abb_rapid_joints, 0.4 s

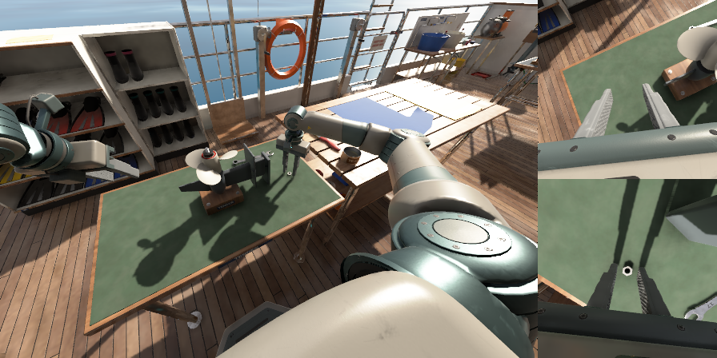R joints 60 58 -63 99 -105 93 -83, 584 -413 23, -1 0 -100, 87 49 -1, 36. L joints 107 44 -97 125 74 -72 -113, 610 137 255, 50 -18 -84, -33 -94 1, 54. Torso joints 635. Base. Camera 124 -40 600, 59 -34 -73, -50 -87 0
T_ROB_R: MoveAbsJ [59.5,58.4,-63.0,99.1,-105.0,92.8,-83.0], vmax, fine, tool0;
T_ROB_R: g_MoveTo 36.0;
T_ROB_L: MoveAbsJ [107.1,43.5,-96.7,125.2,73.5,-72.3,-113.2], vmax, fine, tool0;
T_ROB_L: g_MoveTo 54.0;
Set_torso [635.4];
Set_base [0.0,0.0,0.0];

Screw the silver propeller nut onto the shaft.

T_ROB_R: MoveAbsJ [58.8,58.2,-63.3,98.8,-105.7,91.9,-83.1], vmax, fine, tool0;
T_ROB_L: MoveAbsJ [106.7,47.5,-97.0,125.4,73.6,-71.7,-116.5], vmax, fine, tool0;
Set_base [-0.1,0.2,0.0];
